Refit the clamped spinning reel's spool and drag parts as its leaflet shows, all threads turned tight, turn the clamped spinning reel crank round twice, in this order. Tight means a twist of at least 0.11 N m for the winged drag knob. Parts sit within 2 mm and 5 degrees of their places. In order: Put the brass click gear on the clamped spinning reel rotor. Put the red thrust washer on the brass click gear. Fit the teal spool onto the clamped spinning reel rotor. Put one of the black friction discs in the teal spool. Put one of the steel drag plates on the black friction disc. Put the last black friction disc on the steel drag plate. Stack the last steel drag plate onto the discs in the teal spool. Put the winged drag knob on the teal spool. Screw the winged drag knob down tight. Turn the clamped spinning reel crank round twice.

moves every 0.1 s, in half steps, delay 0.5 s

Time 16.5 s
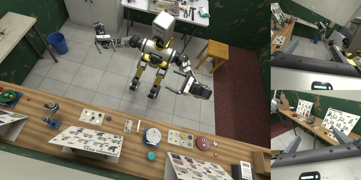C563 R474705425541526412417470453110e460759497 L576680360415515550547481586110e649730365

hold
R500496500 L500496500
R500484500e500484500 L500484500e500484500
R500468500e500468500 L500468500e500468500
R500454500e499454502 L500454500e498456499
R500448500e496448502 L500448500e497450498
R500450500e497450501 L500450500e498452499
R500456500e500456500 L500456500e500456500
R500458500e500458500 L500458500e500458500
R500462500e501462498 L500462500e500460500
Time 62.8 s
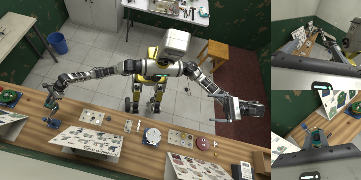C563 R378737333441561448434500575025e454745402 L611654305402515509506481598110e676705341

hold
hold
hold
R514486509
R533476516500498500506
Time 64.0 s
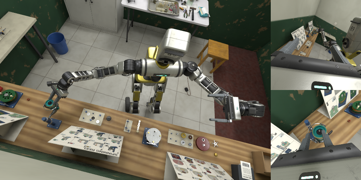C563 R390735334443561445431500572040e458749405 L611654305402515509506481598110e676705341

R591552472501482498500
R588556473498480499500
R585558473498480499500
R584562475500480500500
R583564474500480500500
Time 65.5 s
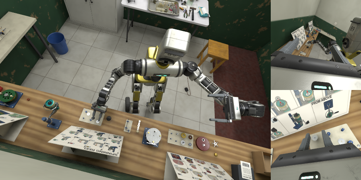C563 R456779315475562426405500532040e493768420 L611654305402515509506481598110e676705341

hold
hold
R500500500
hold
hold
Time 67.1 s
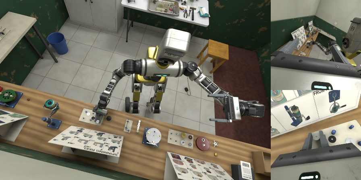C563 R456784313475562425405500531025e494769419 L611654305402515509506481598110e676705341

hold
hold
hold
R481486504500504500500
R460470511500508500500
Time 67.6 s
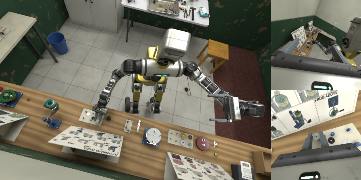C563 R456779313475562425405500531025e492769418 L611654305402515509506481598110e676705341

R438452516500512500500
R423442520500516500500
R414436524500518500500
R413436526500520500500
R414436524500520500500
R414434524499520502500
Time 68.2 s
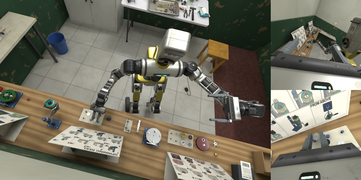C563 R449773315471562427407500536025e488768417 L611654305402515509506481598110e676705341

R411434525499520502500
R412434523500520500500
R411436525502520501500
R411440525502520501500
R408446527500518500500
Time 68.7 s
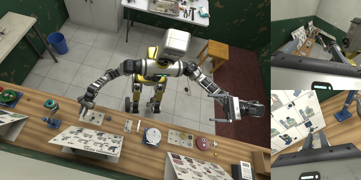C563 R426756321459562433415500552025e475762411 L611654305402515509506481598110e676705341

R405452528500518500500
R406460529499516502500
R410468526499514502500
R423486520502512501500
R442502513502508501500
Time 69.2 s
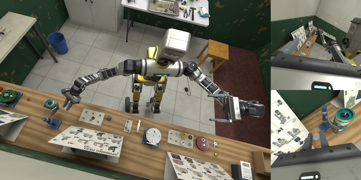C563 R401739327448562441425500566025e461752405 L611654305402515509506481598110e676705341

R466516505
R486518500499502502500
R496514500
hold
hold
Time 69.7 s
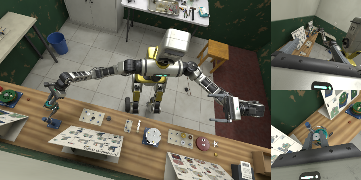C563 R380733333442562447433500574025e453744401 L611654305402515509506481598110e676705341

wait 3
R500502500
R500504500
R500506500
R500506500
R500508500
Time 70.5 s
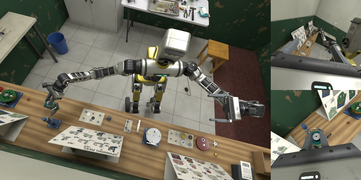C563 R378736333441561448434500575025e454744401 L611654305402515509506481598110e676705341

hold
hold
hold
R500500500500500500510
R500500500500500500509
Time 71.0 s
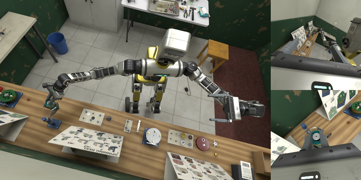C563 R378737333441562448434500575025e454745401 L611654305402515509506481598110e676705341

hold
hold
hold
hold
R516486508
R535476515500498500506
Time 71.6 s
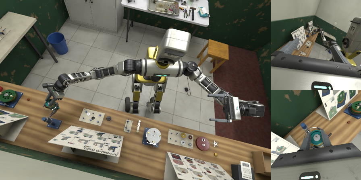C563 R378737333441561448434500575034e454745401 L611654305402515509506481598110e676705341

R565488510500494500500
R585510497500490500500
R594532486500488500500
R595548480501486498500
R591560479501486498500
R585568480500484500500
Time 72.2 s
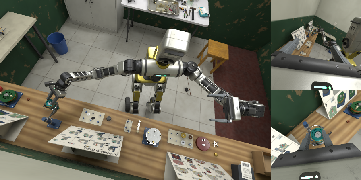C563 R386734335442561446432500574040e456747403 L611654305402515509506481598110e676705341

R581574480500484500500
R580574482500484500500
R580574482501484498500
R580574482501484498500
R580574482498484499500
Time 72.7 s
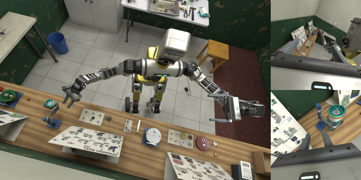C563 R410747331449561440424500565040e470759410 L611654305402516509506481598110e676705341

R579574483498484499500
R574570483500484500500
R567564483500486500500
R544558483500490500500
R521550482
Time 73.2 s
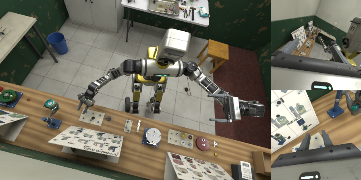C563 R431767326458562433415500553040e487767418 L611654305402516509506481598110e676705341

R505538484
R500526493
R498514499
hold
hold
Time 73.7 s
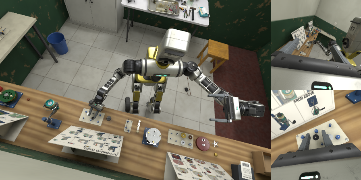C563 R445784322465561429410500544040e499769421 L611654305402515509506481598110e676705341

hold
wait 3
R500504500501500498482
hold
hold
hold
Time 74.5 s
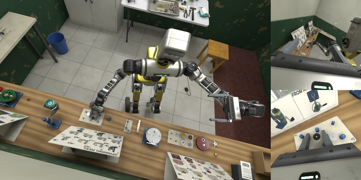C563 R446786320465561429410500544040e500770420 L611655305402515509506481598110e676705341

R501502503
R502496504
R504484505
R504470505
R502472504
hold
R500496500
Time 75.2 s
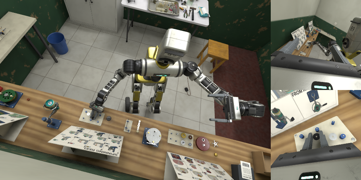C563 R446786321465561429410500544023e500770421 L611655305402515509506481598110e676705341

hold
hold
R483486504500502500500
R465470506500506500500
R445452508500510500500
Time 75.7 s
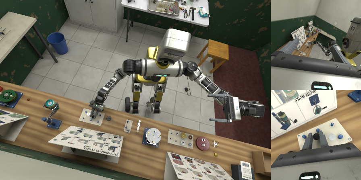C563 R447782322465561429410500544023e499769421 L611654305402515509506481598110e676705341

R431440511500512500500
R425434514500512500500
R422432515500514500500
R422430515500514500500
R422430515500514500500
R422430515502514501500
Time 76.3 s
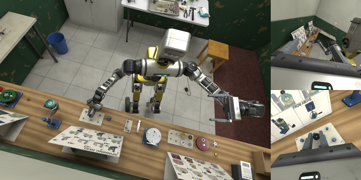C563 R438774323462561431413500549023e491768418 L611654305402515509506481598110e676705341

R423430513502514501500
R423430513500514500500
R422432515500514500500
R422430515500514500500
R422434515499514502500
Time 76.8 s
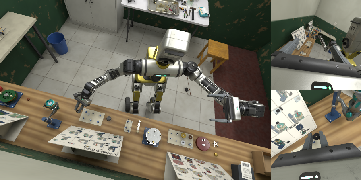C563 R417755327454562436419500559023e474762411 L611654305402515509506481598110e676705341

R421446517499514502500
R422466515500512500500
R434492511502510501500
R449514506
R470524502499504502500
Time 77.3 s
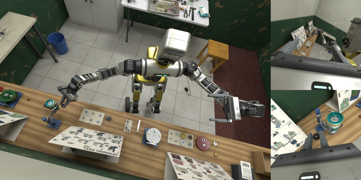C563 R396737331446562443427500569023e458750403 L611654305402515508506481598110e676705341

R487520499
R498512499
R500504500
hold
hold
